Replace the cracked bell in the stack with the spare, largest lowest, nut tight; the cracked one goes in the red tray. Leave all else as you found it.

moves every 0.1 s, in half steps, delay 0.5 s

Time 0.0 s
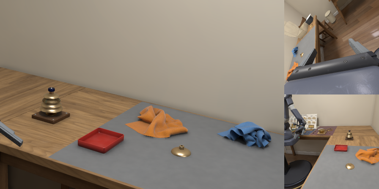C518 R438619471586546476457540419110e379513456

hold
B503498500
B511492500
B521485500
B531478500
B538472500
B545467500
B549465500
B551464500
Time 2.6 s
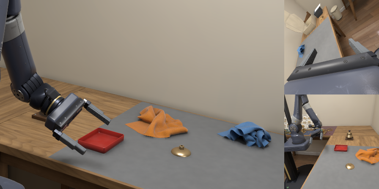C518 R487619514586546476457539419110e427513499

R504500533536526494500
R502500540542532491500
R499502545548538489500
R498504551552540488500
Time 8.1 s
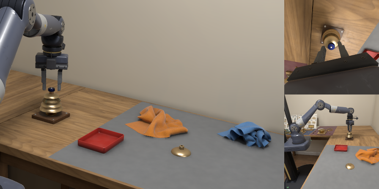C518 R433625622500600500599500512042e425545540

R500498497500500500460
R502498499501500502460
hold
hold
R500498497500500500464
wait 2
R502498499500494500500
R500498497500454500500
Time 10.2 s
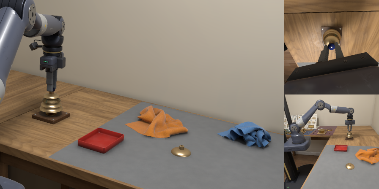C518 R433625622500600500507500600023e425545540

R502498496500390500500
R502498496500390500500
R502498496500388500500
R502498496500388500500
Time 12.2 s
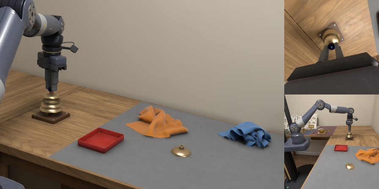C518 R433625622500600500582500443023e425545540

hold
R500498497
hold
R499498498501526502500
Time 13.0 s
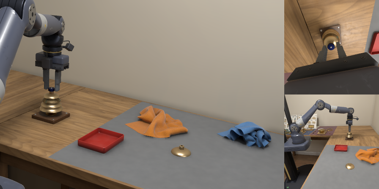C518 R433625622500600500595500468033e425545540

R500498497500610500500
R502498499500610500500
R500500497500610500500
R500500497500610500500
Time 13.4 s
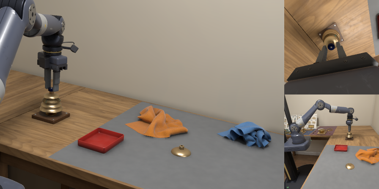C518 R433625622500600500572500430033e425545540

R500498497500612500500
R502498499500610500500
R502498499500612500500
R500498497498610501500
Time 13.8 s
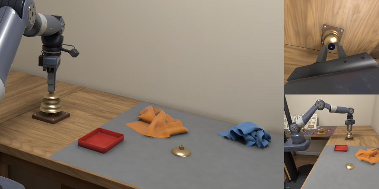C518 R433625622500600500497500400033e425545540

R499498498498610501500
R502498499500610500500
R500498497500612500500
R500498497500612500500
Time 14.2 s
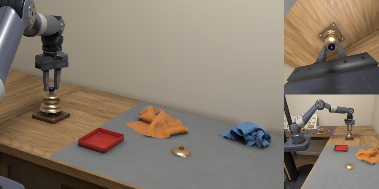C518 R433625622500600500424500436033e425545540

R500500497500612500500
R502500499500608500500
R500498500500608500500
R500498497500610500500
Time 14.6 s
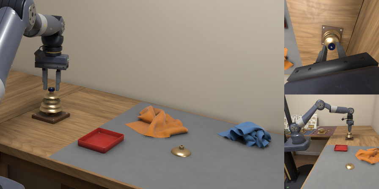C518 R433625622500600500401500513033e425545540

R500498497500610500500
R500498497500610500500
R502498499500612500500
R502498499500586500500
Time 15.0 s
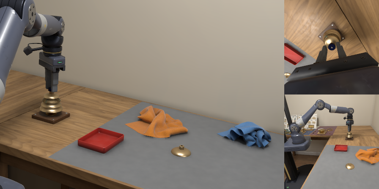C518 R433625622500600500443500582033e425545540

R500498497500540500500
hold
hold
hold
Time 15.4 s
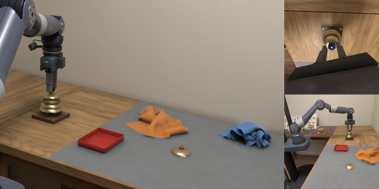C518 R433625622500600500523500597033e425545540

R502500499500500500467
hold
hold
hold
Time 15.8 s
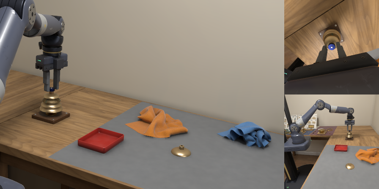C518 R433625622500600500558500581033e425545540

hold
hold
R500498497500474500500
R500498497500430500500
R500498497500400500500
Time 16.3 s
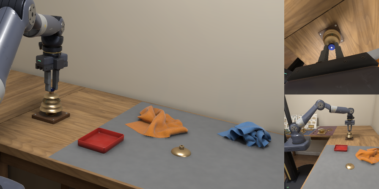C518 R433625622500600500558500581023e425545540

R500498497500392500500
R500498497500390500500
R500498497500388500500
R500498497500390500500
R500498497501390502500
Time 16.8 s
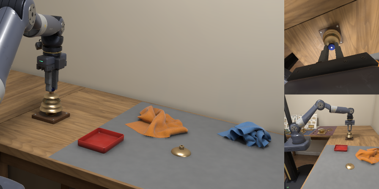C518 R433625622500600500537500593022e425545540

R500498497498390501500
R500498497500388500500
R500498497500388500500
R500498497500390500500
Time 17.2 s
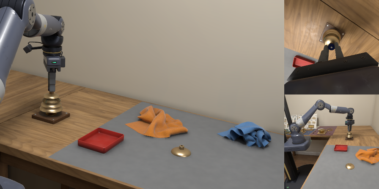C518 R433625622500600500457500590022e425545540

R500498497500390500500
R500498497498390501500
R500498497498390501500
R500498497500390500500
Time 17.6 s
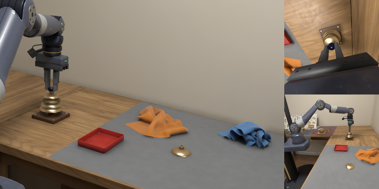C518 R433625622500600500404500528022e425545540

R500498497501390502500
R500498497501390502500
R500498497500390500500
R500498497500388500500
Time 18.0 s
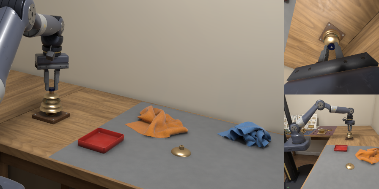C518 R433625622500600500415500448022e425545540

R500498497500388500500
R500498497500390500500
R500498497500392500500
R500498497500388500500
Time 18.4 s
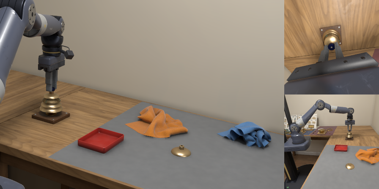C518 R433625622500600500481500402022e425545540

R500498497500412500500
R500498497500458500500
hold
hold
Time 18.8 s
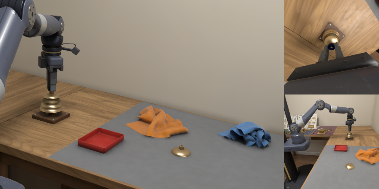C518 R433625622500600500560500420022e425545540

R500498497500500500511
hold
hold
hold
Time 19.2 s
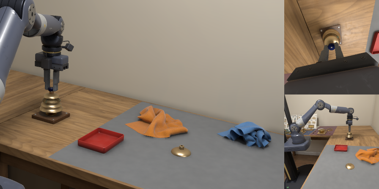C518 R433625622500600500595500468022e425545540

R502498499501508502500
R502498499500548500500
R502498499500588500500
R499498498500606500500
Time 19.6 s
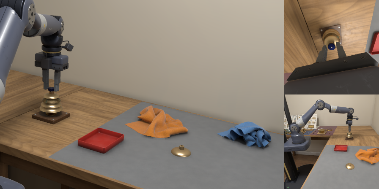C518 R432625622500600500595500469033e424545540

R500498497500610500500
R500498497500612500500
R502498499500610500500
R502498499500610500500
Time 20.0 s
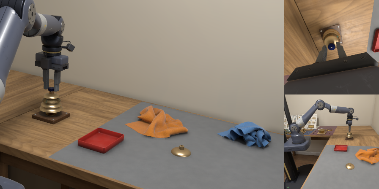C518 R433625622500600500589500454033e425545540

R500500497500608500500
R500498497500612500500
R500498497500612500500
R502498499500608500500
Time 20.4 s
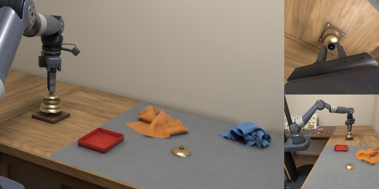C518 R432625622500600500528500404033e425545540

R502498499500608500500
R502498499500610500500
R500498497500612500500
R500498497500612500500
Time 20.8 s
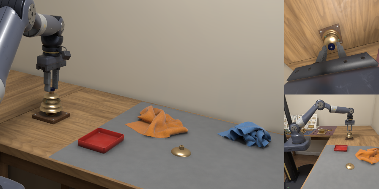C518 R432625622500600500447500415033e425545540

R500498497500610500500
R500500497500610500500
R502500499500612500500
R502498499500610500500
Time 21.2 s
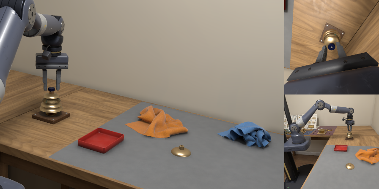C518 R433625622500600500402500482033e425545540

R500498497500610500500
R500498497500610500500
R500498500500608500500
R502498499500608500500
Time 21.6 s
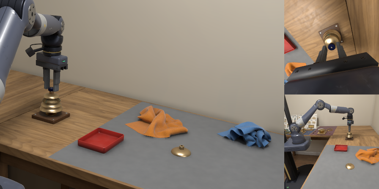C518 R433625622500600500421500561033e425545540

R500498497500602500500
R500498497502564499500
R502498499502524499500
hold
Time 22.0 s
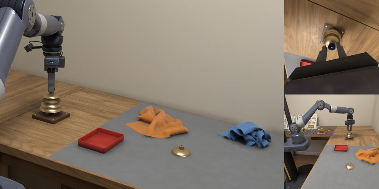C518 R433625622500600500492500600033e425545540

hold
R500500497500500500467
hold
hold
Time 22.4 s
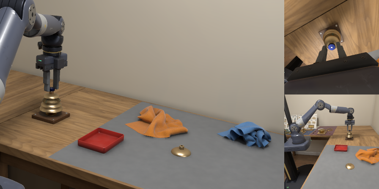C518 R433625622500600500557500582033e425545540

hold
R500498497500492500500
R500498497500452500500
R500498497500412500500
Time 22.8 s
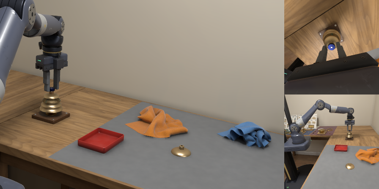C518 R433625622500600500559500581028e425545540

R500498497500394500500
R500498497498390501500
R500498497498390501500
R500498497500390500500
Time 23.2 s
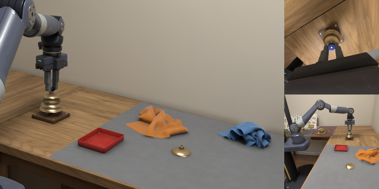C518 R433625622500600500553500585023e425545540

R500498497500390500500
R500498497498388501500
R500498497498390501500
R500498497500392500500
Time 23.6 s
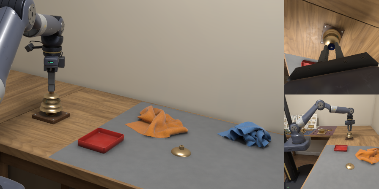C518 R433625622500600500476500597023e425545540

R500498497501388502500
R500498497501388502500
R500498497500390500500
R500498497500390500500
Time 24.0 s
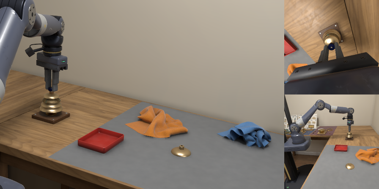C518 R433625622500600500412500548023e425545540

R500498497500390500500
R500498497500390500500
R500498497500390500500
R500498497500392500500
